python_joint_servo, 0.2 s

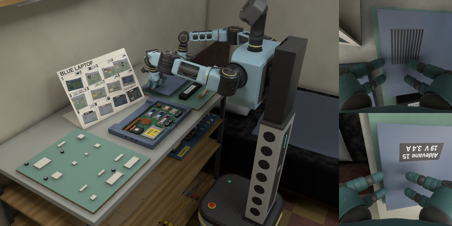R joints 86 37 -92 65 97 -81 -66, 589 -230 857, -1 15 -99, -5 99 15, 35, tips 19 -26 110, 19 25 109, -19 25 109, -19 -26 110. L joints 99 11 -116 61 117 -67 135, 575 42 855, 0 -16 -99, 4 -99 16, 35, tips 19 25 110, 19 -26 111, -19 -26 111, -19 25 110. Torso joints 635. Base. Camera -412 1378 1740, 47 -70 -53, -83 -56 0
right.servo_j([1.498, 0.646, -1.600, 1.128, 1.688, -1.412, -1.151])
right.gripper.move(0.035)
right.move_thumb(0.019, -0.026, 0.110)
right.move_index(0.019, 0.025, 0.109)
right.move_middle(-0.019, 0.025, 0.109)
right.move_ring(-0.019, -0.026, 0.110)
left.servo_j([1.725, 0.197, -2.030, 1.064, 2.039, -1.165, 2.354])
left.gripper.move(0.035)
left.move_thumb(0.019, 0.025, 0.110)
left.move_index(0.019, -0.026, 0.111)
left.move_middle(-0.019, -0.026, 0.111)
left.move_ring(-0.019, 0.025, 0.110)
torso.move(0.635)
base.move(0.000, 0.000, 0.000)

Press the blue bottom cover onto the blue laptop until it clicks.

right.servo_j([1.507, 0.644, -1.595, 1.135, 1.691, -1.422, -1.142])
right.gripper.move(0.032)
right.move_thumb(0.019, -0.023, 0.107)
right.move_index(0.019, 0.026, 0.109)
right.move_middle(-0.019, 0.026, 0.109)
right.move_ring(-0.019, -0.024, 0.109)
left.servo_j([1.733, 0.193, -2.023, 1.064, 2.043, -1.173, 2.356])
left.gripper.move(0.033)
left.move_thumb(0.019, 0.026, 0.110)
left.move_index(0.019, -0.023, 0.108)
left.move_middle(-0.019, -0.024, 0.109)
